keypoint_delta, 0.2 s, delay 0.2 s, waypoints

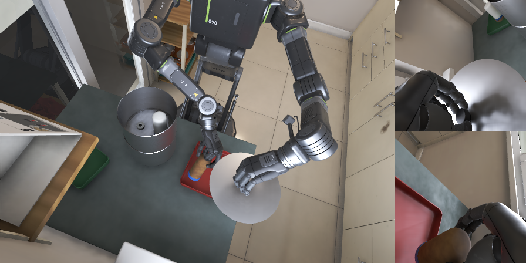R 108 880 361, -38 84 -39, 72 1 -69, 43, tips 16 18 124, 24 77 125, 6 74 125, -10 43 56, -22 42 51. L 204 666 208, -7 95 -29, 100 9 4, 16, tips 14 -31 124, 22 -62 125, 4 -63 125, -12 -59 122, -28 -61 109. Base. Camera 1028, 8 87 48, 100 -9 0

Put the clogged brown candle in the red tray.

R503512500509498487487497508t502523495i498486497m500491497r500500500l501500501 L500499501485499498515502500t501486496i499509497m500505498r500500500l500500500 B500500500
